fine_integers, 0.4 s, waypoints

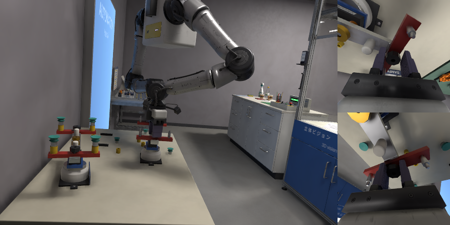R 86 89 165, 0 0 -100, 83 -56 0, 27. L 175 334 166, -1 0 -100, 9 100 0, 36. Base. Camera 599 1258 439, -45 -87 -18, -89 44 10
8575,8859,16495,27714,14766,-46,2678,17470,33373,16589,-1402,-31334,39,3579,0,0,0

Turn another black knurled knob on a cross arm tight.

8508,8825,16614,31340,2174,-10,0,17471,33337,16618,11422,-29262,-16,3579,13,39,0
